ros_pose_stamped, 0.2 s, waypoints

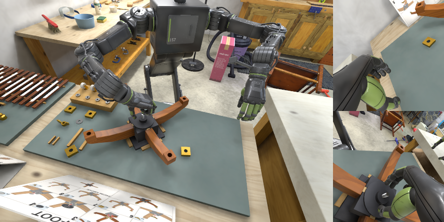R 471 -287 896, -2 0 -100, -22 98 0, 48, tips 15 15 125, 24 78 125, 6 79 126, -10 40 65, -22 39 58. L 584 104 943, 1 1 -100, -86 51 0, 59, tips 15 -10 124, 21 -83 125, 4 -84 125, -12 -84 122, -27 -83 111. Base. Camera 922 -345 1385, -65 24 -72, 28 96 7
right_pose: {position: {x: 0.4714, y: -0.2875, z: 0.8961}, orientation: {x: 0.111, y: -0.994, z: 0.000, w: 0.010}}
right_gripper: {position: 0.0483}
right_thumb: {thumb_x: 0.0146, thumb_y: 0.0152, thumb_z: 0.1246}
right_index: {index_x: 0.0237, index_y: 0.0782, index_z: 0.1251}
right_middle: {middle_x: 0.0059, middle_y: 0.0788, middle_z: 0.1255}
right_ring: {ring_x: -0.0102, ring_y: 0.0402, ring_z: 0.0651}
right_little: {little_x: -0.0219, little_y: 0.0394, little_z: 0.0582}
left_pose: {position: {x: 0.5844, y: 0.1042, z: 0.9429}, orientation: {x: -0.493, y: 0.870, z: 0.001, w: 0.005}}
left_gripper: {position: 0.0588}
left_thumb: {thumb_x: 0.0149, thumb_y: -0.0097, thumb_z: 0.1241}
left_index: {index_x: 0.0208, index_y: -0.0832, index_z: 0.1252}
left_middle: {middle_x: 0.0037, middle_y: -0.0838, middle_z: 0.1255}
left_ring: {ring_x: -0.0120, ring_y: -0.0842, ring_z: 0.1218}
left_little: {little_x: -0.0267, little_y: -0.0828, little_z: 0.1109}
base: {forward: 0.0000, left: 0.0000, turn_left: 0.000}

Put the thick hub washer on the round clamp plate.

right_pose: {position: {x: 0.4712, y: -0.2870, z: 0.9131}, orientation: {x: 0.111, y: -0.994, z: -0.001, w: 0.011}}
right_thumb: {thumb_x: 0.0147, thumb_y: 0.0147, thumb_z: 0.1245}
right_middle: {middle_x: 0.0059, middle_y: 0.0791, middle_z: 0.1255}
right_ring: {ring_x: -0.0102, ring_y: 0.0401, ring_z: 0.0658}
right_little: {little_x: -0.0209, little_y: 0.0393, little_z: 0.0597}
left_pose: {position: {x: 0.5844, y: 0.1043, z: 0.9430}, orientation: {x: -0.493, y: 0.870, z: 0.001, w: 0.005}}
left_gripper: {position: 0.0589}
left_thumb: {thumb_x: 0.0150, thumb_y: -0.0094, thumb_z: 0.1243}
left_index: {index_x: 0.0208, index_y: -0.0837, index_z: 0.1252}
left_middle: {middle_x: 0.0036, middle_y: -0.0840, middle_z: 0.1255}
left_ring: {ring_x: -0.0120, ring_y: -0.0844, ring_z: 0.1218}
left_little: {little_x: -0.0276, little_y: -0.0865, little_z: 0.1089}
base: {forward: 0.0001, left: -0.0001, turn_left: 0.000}
